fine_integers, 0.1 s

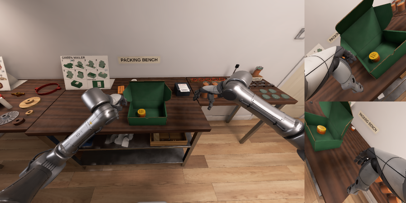R 629 -320 935, 1 1 -100, 87 49 1, 85, tips 10 0 134, 25 101 136, 6 102 135, -12 102 132. L 591 164 926, 13 -1 -99, -97 19 -13, 85, tips 10 0 134, 25 -101 136, 7 -102 136, -11 -102 132. Base. Camera 139 -4 1386, 75 -2 -66, -3 -100 0
62915,-31968,93485,15878,27057,145,8528,1033,9,13381,2457,10145,13559,607,10170,13501,-1156,10214,13157,59107,16449,92628,-19359,23571,-1395,8525,1032,-13,13394,2471,-10113,13599,656,-10203,13572,-1149,-10215,13163,0,0,0

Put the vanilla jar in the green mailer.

62901,-31913,93507,15880,27058,130,8522,1028,93,13380,2453,10131,13554,604,10190,13501,-1151,10234,13155,60415,21191,92738,-18805,24603,-727,8538,1065,-14,13395,2467,-10127,13597,653,-10218,13572,-1146,-10229,13162,-3,3,0
